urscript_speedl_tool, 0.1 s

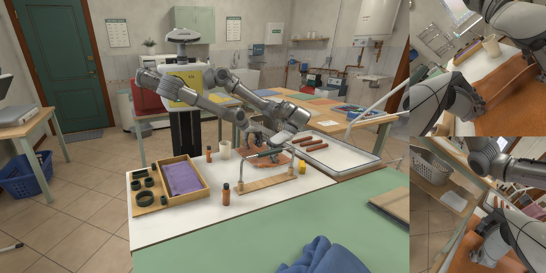R 245 526 1034, 3 100 0, 94 -3 35, 30, tips 15 27 134, 25 74 135, 6 74 135, -11 74 132. L 314 516 875, -3 100 -1, 92 3 39, 0, tips 17 -41 135, 26 -54 136, 3 -54 135, -11 -51 131. Base. Camera 1344, -1 41 91, 100 3 0

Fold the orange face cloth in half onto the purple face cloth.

speedl(in_tool([0.000, 0.000, 0.000, 0.00, 0.00, 0.00]), a=5) # right
rq_move(189) # right
set_thumb([0.002, 0.044, -0.006]) # right
set_index([0.000, -0.015, -0.005]) # right
set_middle([0.000, 0.000, 0.000]) # right
set_ring([0.000, -0.026, 0.000]) # right
speedl(in_tool([0.000, 0.000, 0.000, 0.00, 0.00, 0.00]), a=5) # left
rq_move(254) # left
set_thumb([0.000, 0.000, 0.000]) # left
set_index([0.000, 0.000, 0.000]) # left
set_middle([0.000, 0.000, 0.000]) # left
set_ring([0.000, 0.000, 0.000]) # left
set_base([0.000, 0.000, 0.00])
